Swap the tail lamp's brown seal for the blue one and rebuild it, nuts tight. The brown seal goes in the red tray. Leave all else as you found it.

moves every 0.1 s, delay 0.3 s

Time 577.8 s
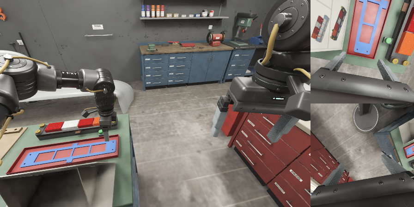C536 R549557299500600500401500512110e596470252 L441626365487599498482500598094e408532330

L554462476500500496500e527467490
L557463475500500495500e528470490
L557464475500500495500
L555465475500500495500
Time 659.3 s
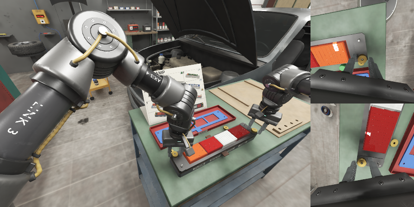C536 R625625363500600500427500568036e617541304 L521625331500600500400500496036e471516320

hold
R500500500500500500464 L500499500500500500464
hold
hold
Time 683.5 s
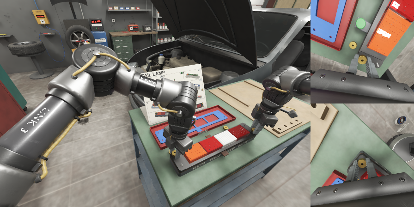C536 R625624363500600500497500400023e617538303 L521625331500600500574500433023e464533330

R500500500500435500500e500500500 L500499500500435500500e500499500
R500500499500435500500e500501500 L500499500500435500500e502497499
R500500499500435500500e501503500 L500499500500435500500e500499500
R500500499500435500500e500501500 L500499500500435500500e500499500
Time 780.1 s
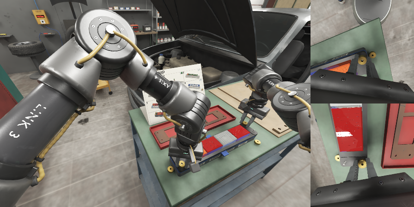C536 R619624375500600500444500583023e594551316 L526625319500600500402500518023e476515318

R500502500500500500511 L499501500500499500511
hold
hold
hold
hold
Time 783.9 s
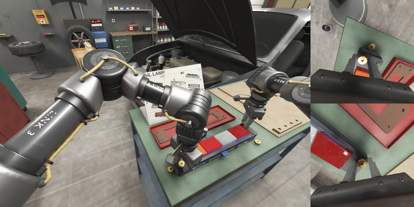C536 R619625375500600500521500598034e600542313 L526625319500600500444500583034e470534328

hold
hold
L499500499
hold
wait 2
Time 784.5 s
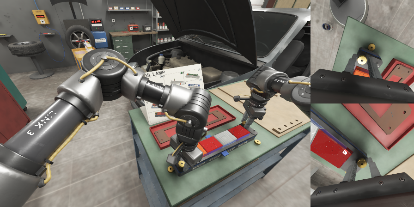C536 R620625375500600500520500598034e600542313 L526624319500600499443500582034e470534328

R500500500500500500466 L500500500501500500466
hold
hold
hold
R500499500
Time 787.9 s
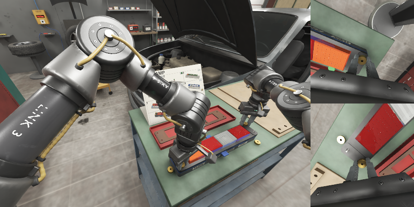C536 R619625375500600500404500529023e596550315 L526625319500600499412500452023e475518320

L499500500500519500500
R500499500500504500500
hold
hold
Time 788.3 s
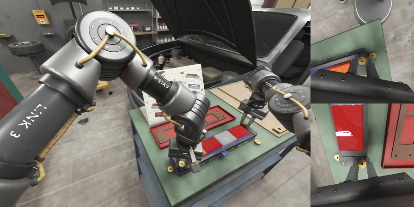C536 R620625375500600500444500583023e593553317 L526625319500600500401500516023e476516318

R500499500500499500511 L499500500500500500511
hold
hold
hold
hold
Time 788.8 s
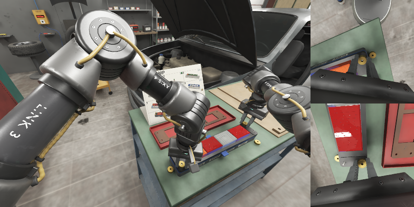C536 R620625375500600500445500583027e593553317 L526625319500600500402500518023e476516318

R499500500500500500500
R500500500500488500500 L501499500500487500500
R500500500500465500500 L501499500500465500500
R500500499500445500500 L500500500500445500500
R500499499500436500500 L499500500500436500500
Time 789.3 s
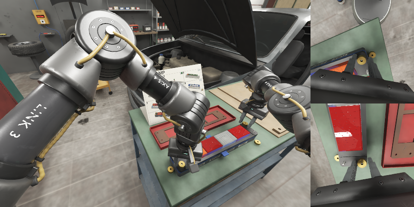C536 R620625375500600500444500583034e593553317 L526625319500600500402500518034e476516318

R499500499500436500500e511485494 L500500500500435500500
R500499500500436500500e505493498 L500500500500435500500
R499500500500435500500e501498499 L500500500500435500500
R500499500500435500500e500498499 L500500500500435500500
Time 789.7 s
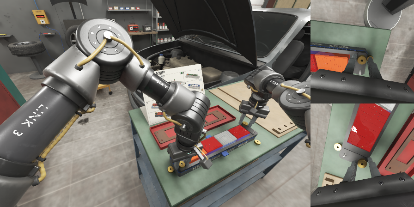C536 R620625375500600500408500538034e598547315 L526625319500600500408500460034e474520321

R500500500500435500500e500500500 L500500500500436500500
R500499500500435500500e500499500 L500500499500436501500
R500500500500435500500e499500500 L500500500500435501500
R500500500500435500500e499500500 L500500500500434500500
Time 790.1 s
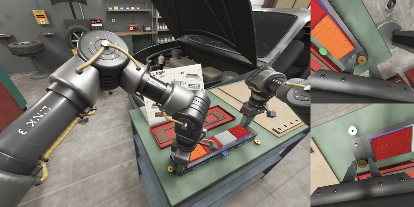C536 R620625375500600500410500457034e599545314 L526625319501600500469500405034e472525324

R500500500500435500500e499500500 L499500500501435500500
R500500500500434500500e500500500 L499500500500435500500
R500499500500435500500e501499500 L500500500500435500500e500503501
R500500499500435500500e501500500 L500500500500435500500e500500500
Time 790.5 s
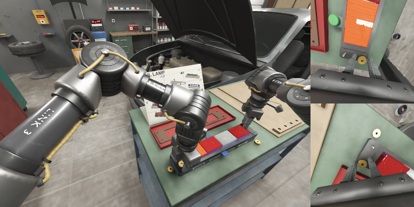C536 R620625375500600500472500404034e599545314 L526625319500600500550500413034e470530327

R500500499500435500500e501500500 L500499499500435500500e500499500
R500500499500435500500e501501500 L499500499500435500500e501500500
R500499500500435500500e501499500 L499500500500434500500
R499500500500436500500e501500500 L500500500500435500500e502497498
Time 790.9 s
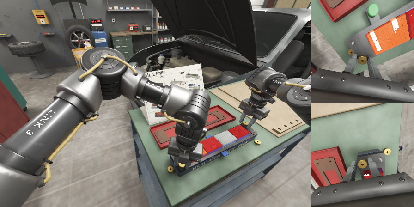C536 R620625375500600500562500422034e599545314 L526625319500600500600500490034e470533328

R500500500500435500500e501500500 L500500500500435500500
R500500500500435500500e501500500 L500499500500435500500e501499499
R500499500500435500500e501500500 L500500500500435500500e499500501
R500500500500434500500e500500500 L500500500500434500500e500500500
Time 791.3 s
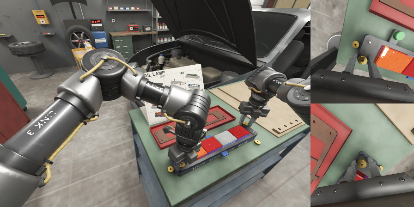C536 R620625375500600500599500484034e599545314 L526625319500600500580500560034e470533328

R500500500500434500500e500500500 L500500500500435500500e501497499
R500500499500435500500e501497498 L500500500500435500500
R500500499500448500500 L500499500500448500500
R500499499500470500500 L500500499499469500500
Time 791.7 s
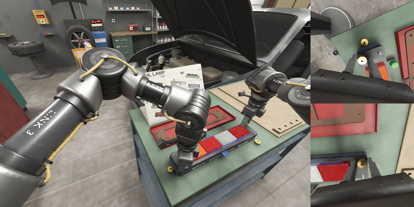C536 R620625375500600500578500563034e599545314 L526625319500600500508500600034e470533328

hold
hold
R499500500500500500500
R500500500500500500466 L500500500500501500466
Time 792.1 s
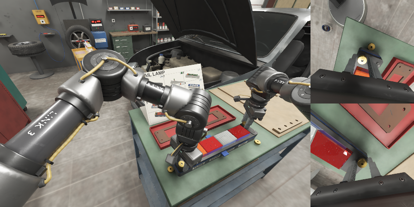C536 R620625375500600500521500598034e601543313 L526625319500600500444500583034e469534328

hold
hold
hold
R500500500500504500500 L499500500501504500500
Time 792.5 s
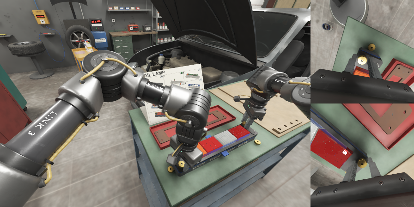C536 R620625375500600500519500598031e601543313 L526625319500600499443500582031e469535328

R500500500500523500500 L499500500501523500500e501493498
R500500500500546500500 L499500500500545500500
R500500500500561500500 L499500500500561500500e504484494
R500500500500565500500e490515506 L499500500500565500500
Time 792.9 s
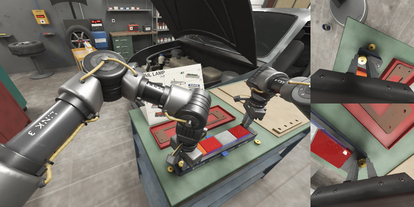C536 R620625375500600500523500597023e600543313 L526625319500600500446500584023e470535328

R500500501500566500500e492509504 L499500500500566500500
R500500501500566500500e497503502 L499500500500565500500
R500500501500566500500e499500500 L499500500500566500500
R500500501500566500500e500500500 L500500500500566500500
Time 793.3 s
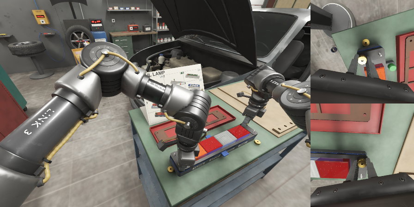C536 R620625375500600500583500555023e597548315 L526625319500600500518500598023e471530327

R501500501500566500500e500500500 L500500500500566500500
R501500501500566500500e500500500 L500500500500566500500
R501500501500566500500e500500500 L499500500500566500500
R501500501500566500500e500500500 L499500500500566500500
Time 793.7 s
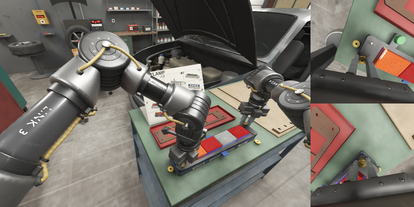C536 R619625375500600500597500474023e597549315 L526625320500600500585500552023e472524324

R501500501500566500500e499501500 L499500500500566500500e502494496
R502500500500566500500e499502500 L499500500500565500500
R502500500500566499500e500501500 L499500500500565500500e499501501
R502500500500565499500e500500500 L499500500500565500500
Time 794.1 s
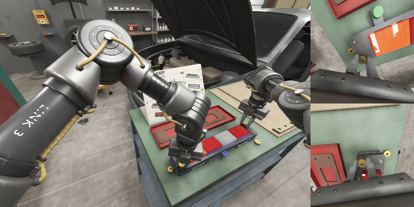C536 R619625375500600500545500411023e597549315 L526625319500600500595500470023e474519321

R502500500500565500500e500500500 L499500500500565500500e498503502
R502500500500565500500e500501500 L499500500500565500500
R501500499500566500500e500500500 L499500500500566500500e497504503
R501500499500566500500e501501500 L499500500500566500500
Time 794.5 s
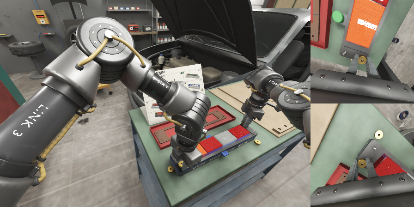C536 R619625375500600500454500411023e596549315 L526625319500600500531500405023e475518320

R501500499499567500500e500500500 L499500500500566500500e497504503
R501500499499566500500e500499500 L499500500500565500500
R501500499499565500500e501499500 L499500500500564500500e498503503
R500500499500565500500e501500500 L499500500500565500500
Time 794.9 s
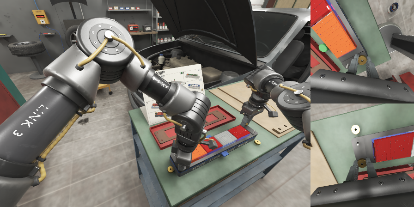C536 R619625375500600500406500466023e596550315 L526625319500600500458500409023e475518320

R500500499500565500500e497505502 L499500500500565500500
R500500499500561500500 L499500500500562500500
R500500499500542500500 L499500500500542500500
hold
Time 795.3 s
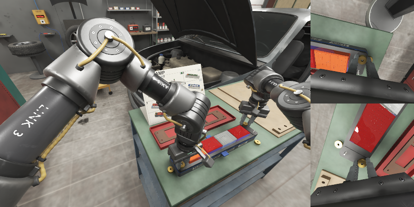C536 R620625375500600500412500548023e596549315 L526625319500600500404500470023e475519320

L499500500500504500500
hold
R499500500500500500500
hold
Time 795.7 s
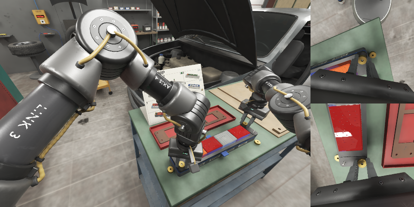C536 R620625375500600500444500583023e593553316 L526625319500600500402500518023e476515318

hold
hold
R499500500500500500511 L499500500500500500511
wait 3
R501499500500487500500 L501500499500487500500
R501499499500465500500 L501500499500465500500
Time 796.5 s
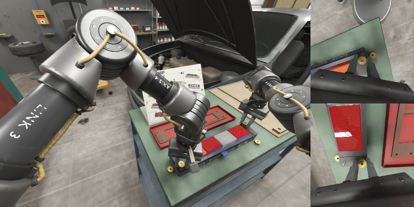C536 R620625375500600500445500583031e593553317 L526625319500600500402500518033e476515318

R501499499500446500500 L501500500500445500500
R500499500500437500500 L500500500500437500500
R499500500500435500500e510486495 L500499500500435500500
R499500500500435500500e505492497 L499499500500435500500
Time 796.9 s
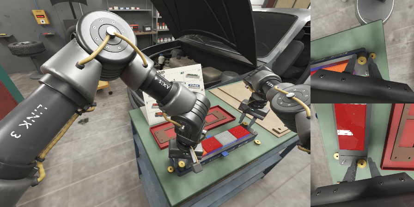C536 R620625375500600500431500572034e595551316 L526625319500600500400500500034e476516319

R499500500500435500500e500498499 L499500500500435500500
R500499500500435500500e500499500 L500500500500435500500
R500500500500435500500e500500500 L500500500500435500500
R501500499500435500500e501501500 L500500500500435500500
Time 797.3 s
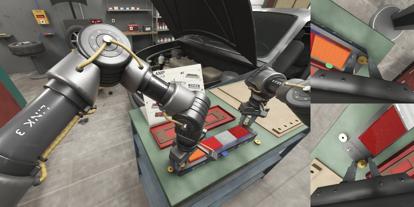C536 R620625375500600500400500498034e599545314 L526625319500600500432500426034e473522323

R500500499500434500500e500501500 L500500499500434500500
R500499500500435500500e500499500 L500500499500435500500
R500500500500435500500e500500500 L500500500500435500500
R500500500500435500500e500500500 L500500500500435500500
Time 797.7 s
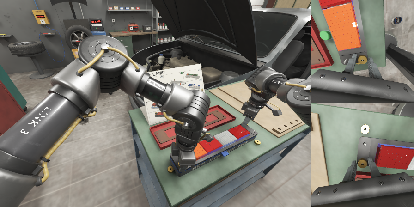C536 R620625375500600500436500424034e599545314 L526625319500600500510500401034e471527326

R500500500500436500500e500500500 L500500500500435501500e500507502
R500499500500435500500e500499500 L500500499500435501500e502502500
R500499500500435500500e500499500 L500500499500435500500e501500500
R500500499500434500500e501500500 L500500500500435500500e501498499
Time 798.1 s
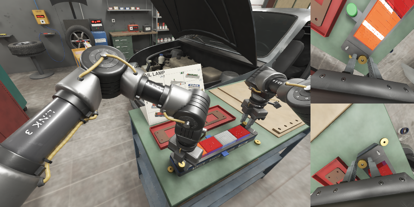C536 R620625375500600500514500401034e599545314 L526625319501600500581499442034e469532328

R499500500500435500500e502499500 L499500500500435500500
R499500500500435500500e501500500 L499500500500435500500e501499499
R500500500500435500500e501500500 L500500500500435500500e500501500
R500500500500435500500e501501500 L500499500500436500500e502498499
